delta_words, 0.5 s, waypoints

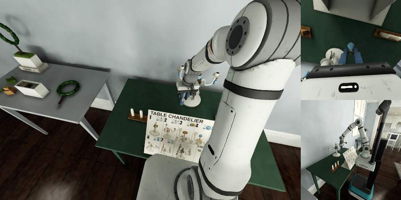R 197 575 472, 0 100 2, -100 0 -9, 20. Base. Head 13 52. Camera 1570, 0 78 62, 100 0 0

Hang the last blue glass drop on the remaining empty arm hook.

R right 62 down 14 cw 21 close 1
